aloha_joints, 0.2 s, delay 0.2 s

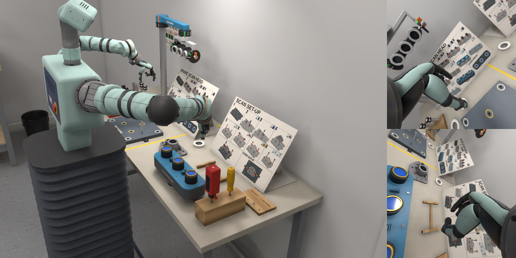R joints 65 94 -76 119 103 -39 1, 427 -298 1033, 5 -5 -100, 68 74 0, 9, tips 14 24 91, 14 55 92, 6 37 62. L joints 48 88 -42 126 86 -76 74, 442 299 1090, 0 1 -100, -100 9 0, 40, tips 13 -3 105, 13 -75 105, 6 -37 62. Torso joints 330. Base. Camera -284 -1411 1746, 45 77 -46, 86 -50 1
[0.833, 1.532, -0.726, 2.206, 1.494, -1.328, 1.293, 0.50, 0.013, -0.003, 0.105, 0.013, -0.075, 0.105, 0.006, -0.037, 0.062, 1.127, 1.636, -1.318, 2.082, 1.791, -0.674, 0.010, 0.11, 0.014, 0.024, 0.091, 0.014, 0.055, 0.092, 0.006, 0.037, 0.062, 0.330, 0.000, 0.000, 0.000]

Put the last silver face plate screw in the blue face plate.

[0.833, 1.531, -0.726, 2.205, 1.494, -1.329, 1.293, 0.49, 0.013, -0.004, 0.105, 0.013, -0.075, 0.105, 0.006, -0.037, 0.062, 1.102, 1.674, -1.321, 2.063, 1.334, -0.773, 0.752, 0.11, 0.014, 0.024, 0.091, 0.014, 0.055, 0.092, 0.005, 0.037, 0.062, 0.330, 0.000, 0.000, 0.000]
